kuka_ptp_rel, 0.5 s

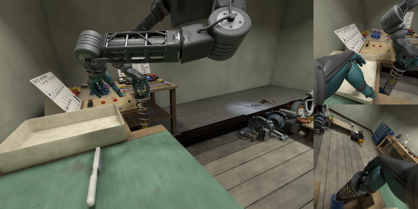R joints 48 30 -84 97 89 -71 -82, 319 -19 968, 1 0 -100, -78 62 -1, 31, tips 15 24 124, 24 70 126, 7 70 125, -10 40 66. L joints 28 32 -35 84 84 -75 -29, 480 128 1032, -43 -25 -87, -51 86 0, 91, tips 15 6 124, 21 -99 125, 4 -100 125, -13 -99 121. Torso joints 571. Base. Camera 517 737 1182, -33 -88 -35, -93 37 -7

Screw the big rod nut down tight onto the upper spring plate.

R: PTP_REL {A1 7.33, A2 -14.37, A3 -8.91, A4 -10.75, A5 -1.43, A6 -23.90, A7 -39.22}
R: GRIP(31.0)
L: PTP_REL {A1 0.00, A2 -0.06, A3 -0.03, A4 0.00, A5 -0.02, A6 0.04, A7 0.03}
